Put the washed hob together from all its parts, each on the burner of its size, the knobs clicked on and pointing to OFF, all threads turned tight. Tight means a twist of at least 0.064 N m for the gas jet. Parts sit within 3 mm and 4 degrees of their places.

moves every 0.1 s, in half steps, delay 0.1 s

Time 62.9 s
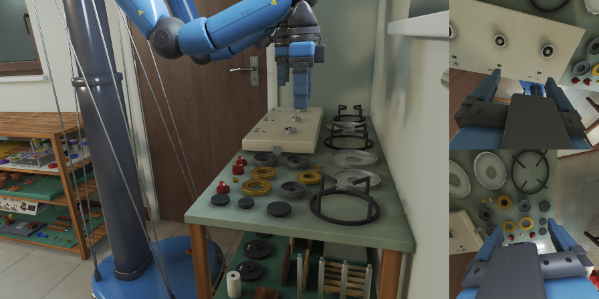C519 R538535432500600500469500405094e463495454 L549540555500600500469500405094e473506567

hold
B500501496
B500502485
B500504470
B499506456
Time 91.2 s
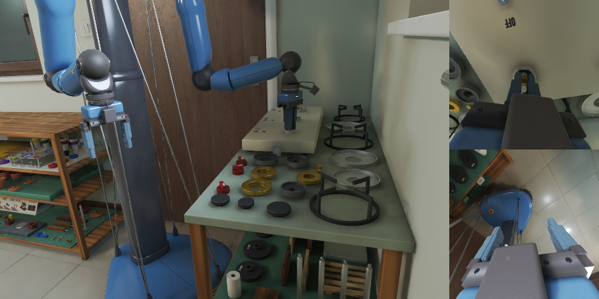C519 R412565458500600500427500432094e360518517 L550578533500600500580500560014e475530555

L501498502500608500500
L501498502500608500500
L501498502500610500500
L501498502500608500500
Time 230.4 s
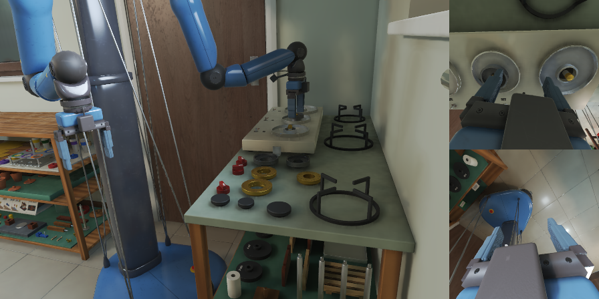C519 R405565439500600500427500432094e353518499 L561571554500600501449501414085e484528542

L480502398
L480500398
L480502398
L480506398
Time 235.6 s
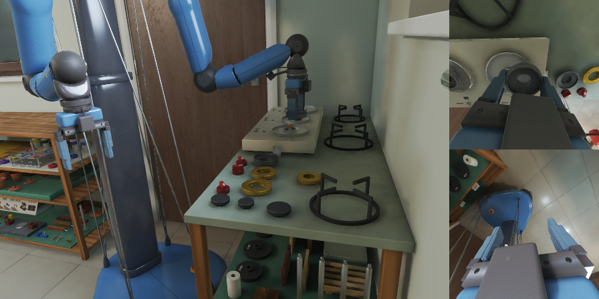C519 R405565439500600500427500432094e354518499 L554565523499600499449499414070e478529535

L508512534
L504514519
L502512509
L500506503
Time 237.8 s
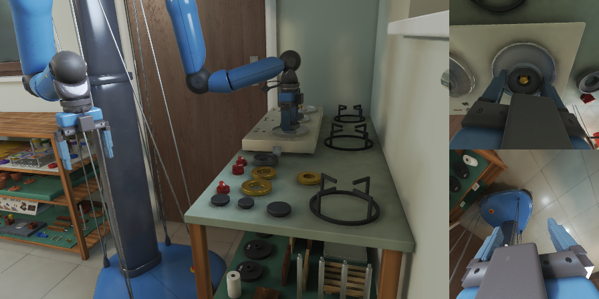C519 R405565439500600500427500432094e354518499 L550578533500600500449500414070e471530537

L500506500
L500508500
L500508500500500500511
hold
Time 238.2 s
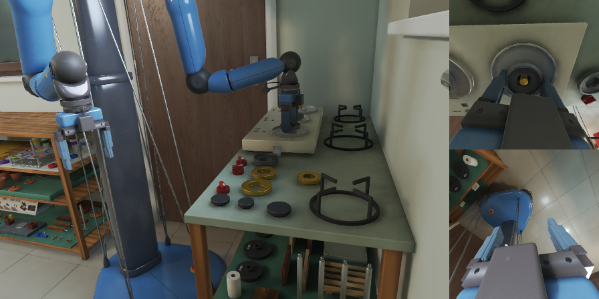C519 R405565439500600500427500432094e354518499 L550579533500600500449500414070e471530537

hold
hold
hold
hold
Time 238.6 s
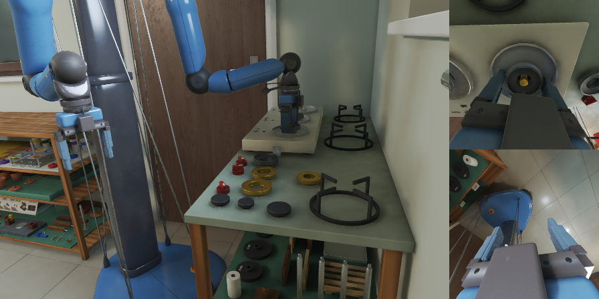C519 R405565439500600500427500432094e354518499 L550579533500600500449500414081e471530537

hold
hold
L500488500
L499476498500500500512
L496466495500502500500
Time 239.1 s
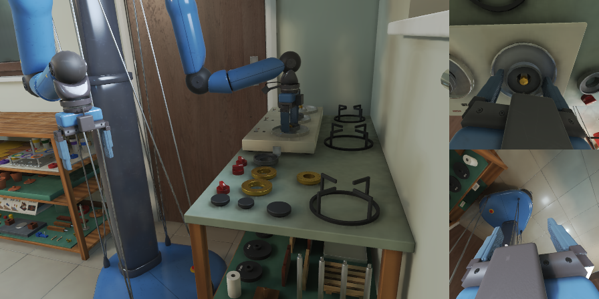C519 R405565439500600500427500432094e354518499 L550578533500600500449500414081e471530537

L492462489500504500500
L486474478500506500500
L479492468500508500500
L476498463500512500500
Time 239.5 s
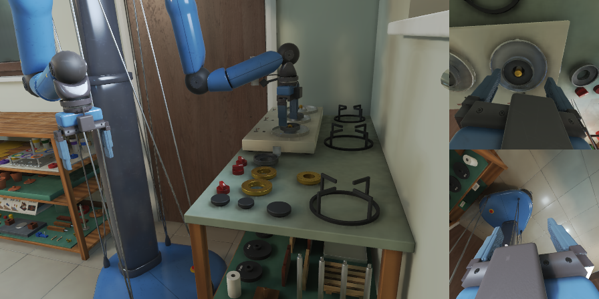C519 R405565439500600500427500432094e354518499 L548571529500600500446500416093e470530537

L474498462500516500500
L465502446500520500500
L456504430500526500500
L449510421498528501500
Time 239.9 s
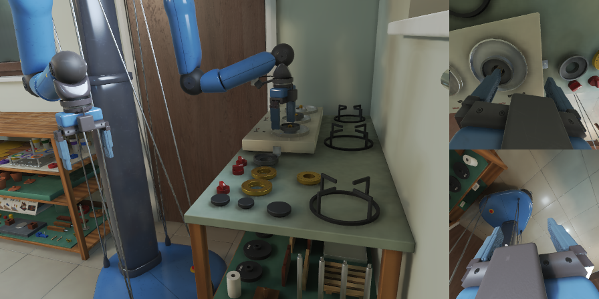C519 R405565439500600500427500432094e354518499 L541572518500600501435501424093e466530537

L448518419498528501500
L449524421500528500500
L453526425500528500500
L462524441498524501500
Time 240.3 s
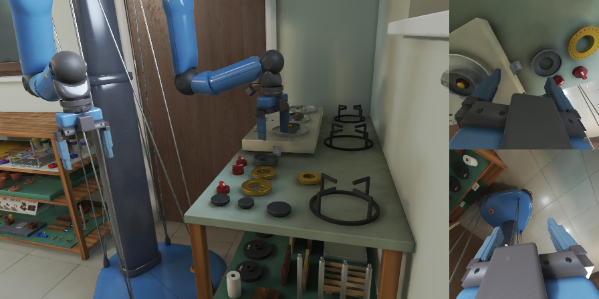C519 R405565439500600500427500432094e353518499 L530576500501600501420501440093e461530539

L471520457498518501500
L480518470498512501500
L486520478498506501500
L492518486
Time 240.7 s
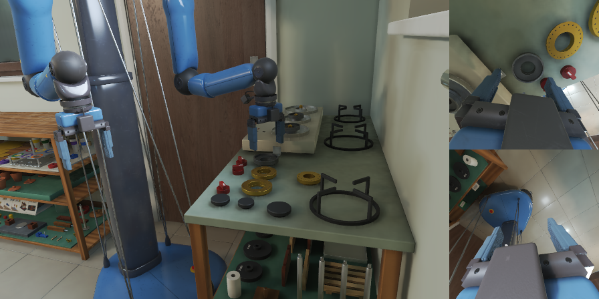C519 R405565439500600500427500432094e354518499 L524580492500600501413500451093e460530539

L496516491
L498510497
hold
hold
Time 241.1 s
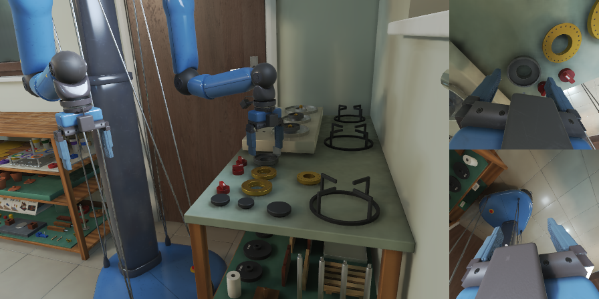C519 R405565439500600500427500432094e354518499 L523583490500600500413500451093e460530539

hold
L498510501
L498522501499500498500
L498530501
L498532501
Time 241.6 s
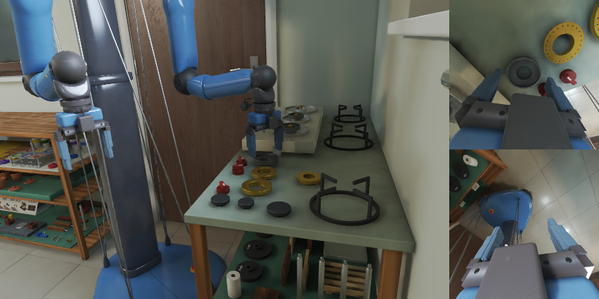C519 R405565439500600500427500432094e354518499 L522587490500600500413500451093e460530540

L500530500
L500524500
L500512500
hold
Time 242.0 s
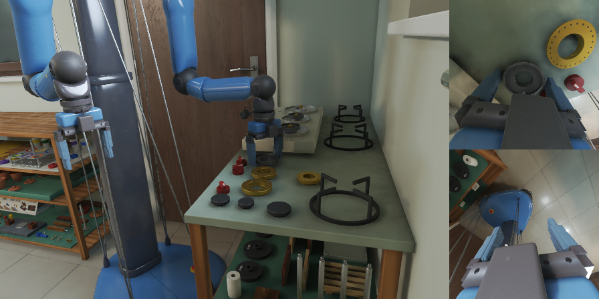C519 R405565439500600500427500432094e354518499 L522592490500600500413500451093e460530540

hold
L500500500500500500460
L500500500500500500460
L500498500500500500460
hold
L500500500500500500460
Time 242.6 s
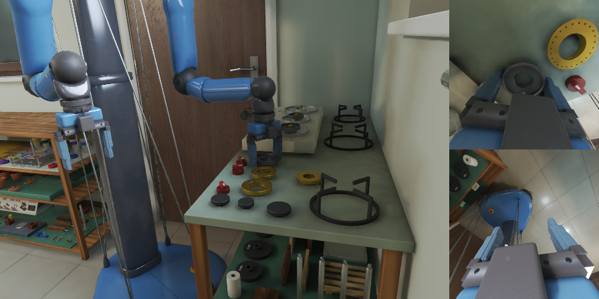C519 R405565439500600500427500432094e354518499 L522593490500600500413500451079e460530540

L500500500500500500490
L500500500500500500490
L500500500500500500490
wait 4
L501486502
L504470505
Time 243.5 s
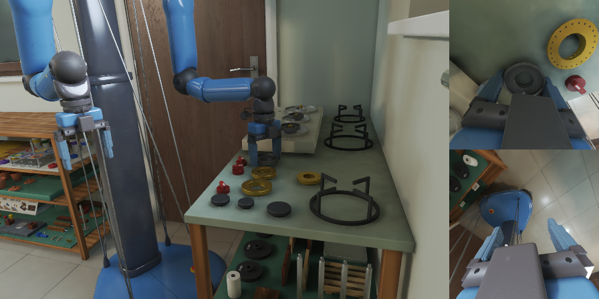C519 R405565439500600500427500432094e354518499 L522592490500600500413500451079e460530540

L508444514
L512422523
L517414537500498500500
L525418551500496500500
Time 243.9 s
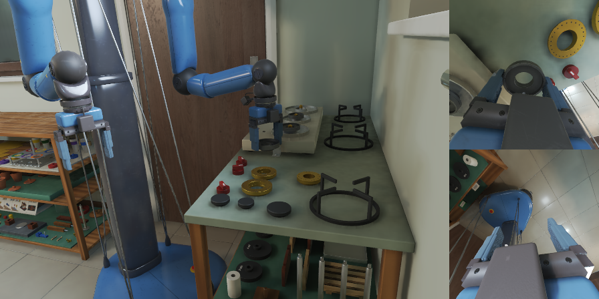C519 R405565439500600500427500432094e354518499 L524579494501600499413500451079e459530540

L535434568501494502500
L542452581503494500500
L545474588502492499500
L547490595500490500500
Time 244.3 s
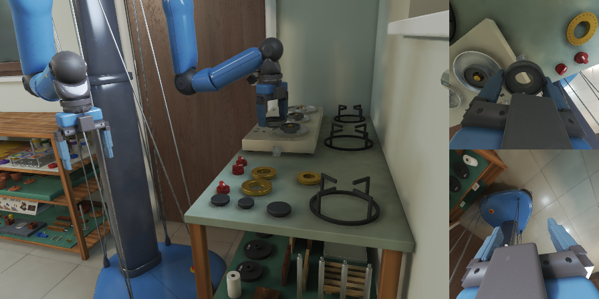C519 R405565439500600500427500432094e354518499 L534565512500600499416500446079e461530538

L548498596501492502500
L548500596503492500500
L548500596502492499500
L548500596502492499500
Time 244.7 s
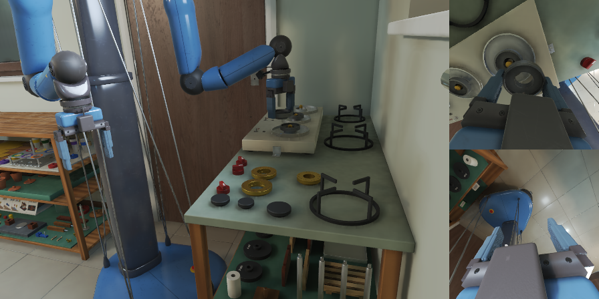C519 R405565439500600500427500432094e354518499 L544565534500600499419499441079e468530538

L548500596502492499500
L549500598502492499500
L549502598503492500500
L548502596503492500500
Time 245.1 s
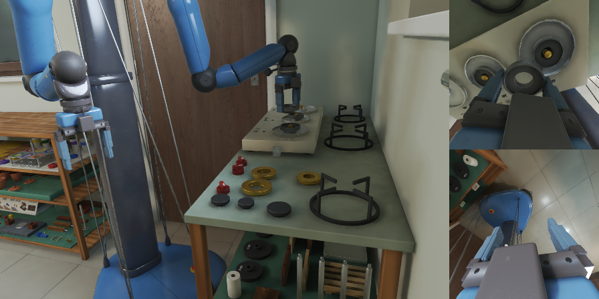C519 R405565439500600500427500432094e354518499 L555565555500600499423499436079e479529541

L548500596502492499500
L548498596502492499500
L549498598502492499500
L548500596500492500500
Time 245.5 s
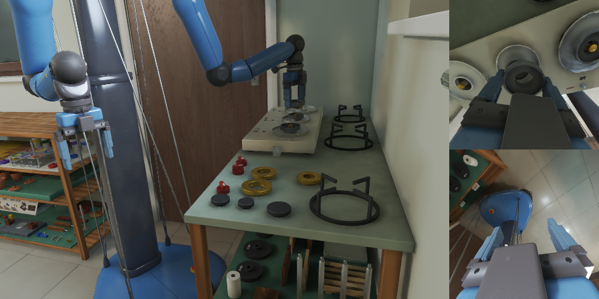C519 R405565439500600500427500432094e354518499 L564565573500600500427500432079e489526547

L548500596500492500500
L550500595502492499500
L547500592502492499500
L544498587502494499500
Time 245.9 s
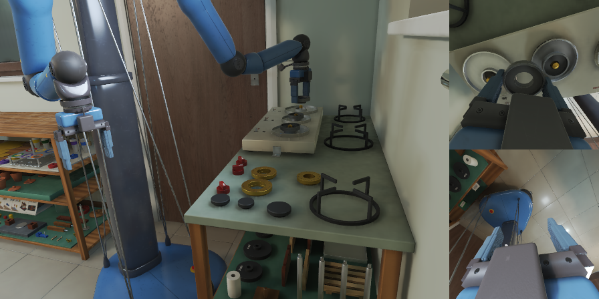C519 R405565439500600500427500432094e354518499 L574565594500600499431500428079e502519557

L538500576502494499500
L532502561502494499500
L522506543
L516510528502498499500
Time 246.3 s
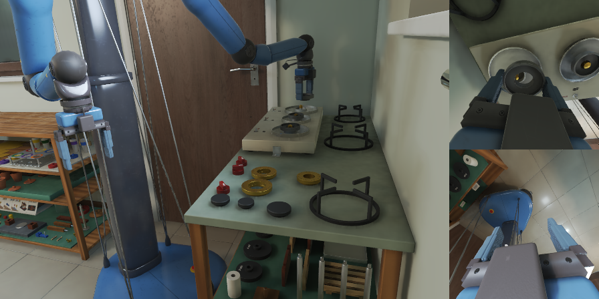C519 R405565439500600500427500432094e354518499 L582566610500600500434500425079e513509568

L509512516
L503510508
hold
L500500500
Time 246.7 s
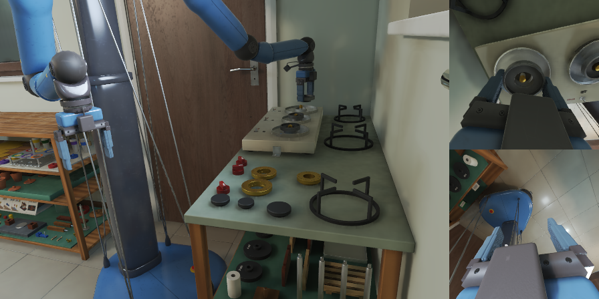C519 R405565439500600500427500432094e354518499 L584568613500600500435501424079e515505571

hold
hold
L494506505
L487514509498500501500
L481520514
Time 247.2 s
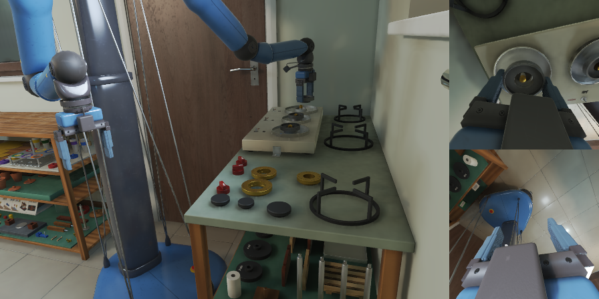C519 R405565439500600500427500432094e354518499 L583570614500600500435500424079e515506571

L480522517
L484520512
L492514506
L497512502
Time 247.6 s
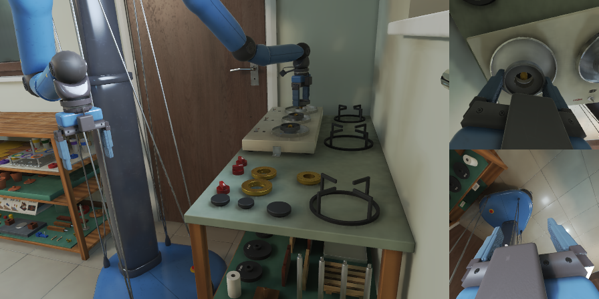C519 R405565439500600500427500432094e354518499 L579575617500600499435500424079e513506572

L500512500
L500510500
L500510500
hold
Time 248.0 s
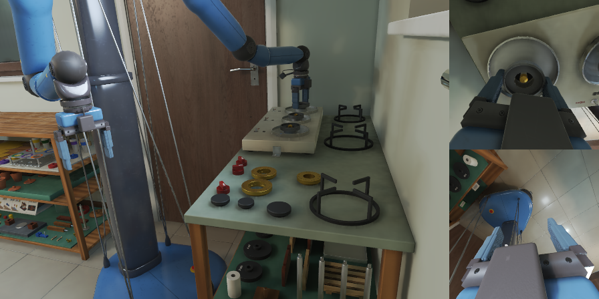C519 R405565439500600500427500432094e354518499 L579577617500600500435500424079e514506573

hold
hold
hold
L499502498
L500506500
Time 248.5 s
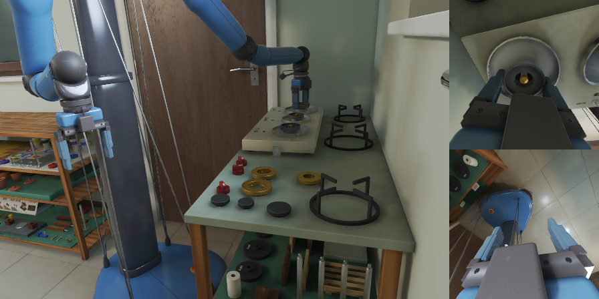C519 R405565439500600500427500432094e354518499 L579578617500600500435500424079e514506573

L500508500
L500508500500500500510
hold
hold
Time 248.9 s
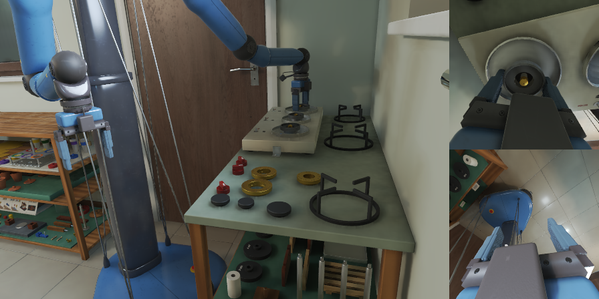C519 R405565439500600500427500432094e354518499 L579579617500600500435500424079e514505573

hold
hold
hold
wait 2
L500486500
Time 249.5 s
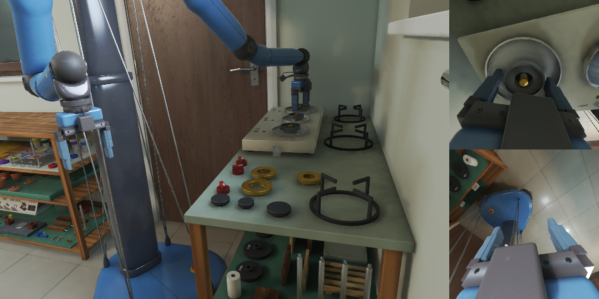C519 R405565439500600500427500432094e354518499 L579580617500600500435500424089e514505573

L499472498500500500490
L498464491
L497464482
L492478466
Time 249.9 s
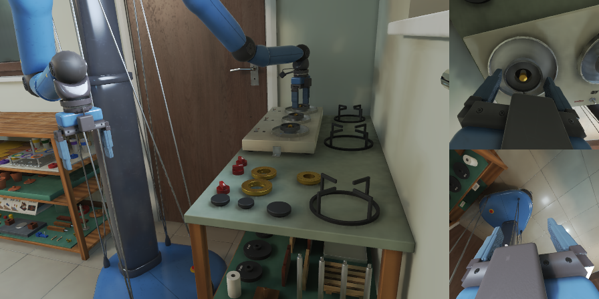C519 R405565439500600500427500432094e354518499 L579573615500600500434500424079e512508571

L490492445500498500500
L486498423
L483498406500496500500
L480500398
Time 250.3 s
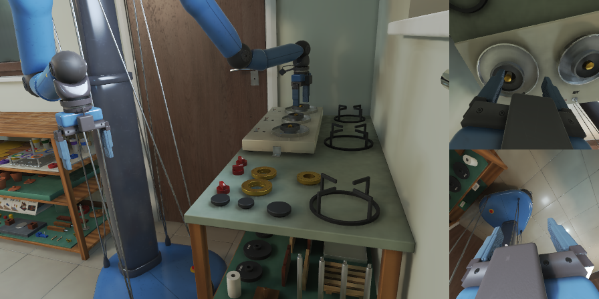C519 R405565439500600500427500432094e353518499 L576571602500600500435500424079e505516561

L480502398498496501500
L480500398
L480500398498498501500
L481500397500496500500
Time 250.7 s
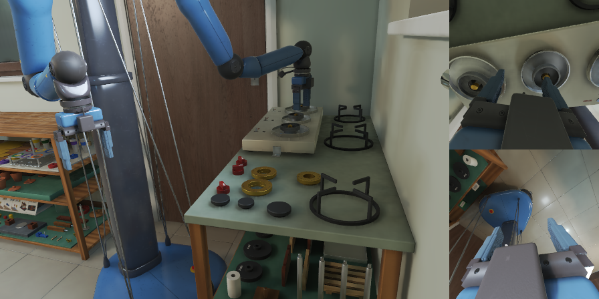C519 R405565439500600500427500432094e353518499 L572571579500600500437500422079e496523550

L480500395
L479500397498498501500
L480502398498496501500
L483502399
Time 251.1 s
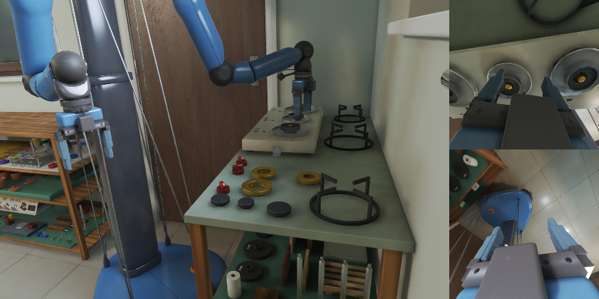C519 R405565439500600500427500432094e353518499 L567571555500600500440500420079e489526542

L482502397497498500500
L480504398497496500500
L480504398
L482506397500498500500
